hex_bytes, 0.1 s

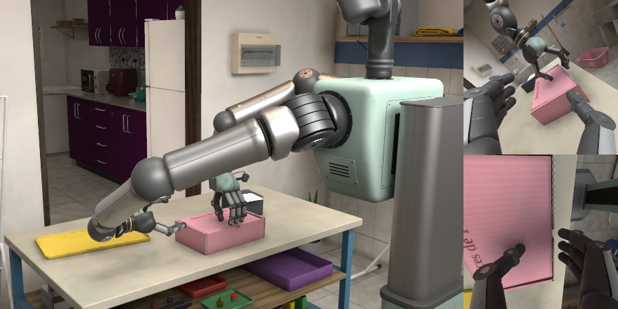R -5 542 1597, 11 99 -13, 65 -17 -74, 54, tips 0 -35 144, 23 37 146, 0 37 147, -23 37 146. L -166 492 1506, 76 0 66, 49 67 -56, 86, tips 0 53 145, 23 -51 147, 0 -51 147, -23 -50 147. Base. Camera 1484, 0 21 98, 100 -1 0

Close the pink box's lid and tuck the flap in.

7F88097DD80980380287D8007EE8028008008008008008008008008008008008008008008004EF800800800800800800800800800800800800800800800
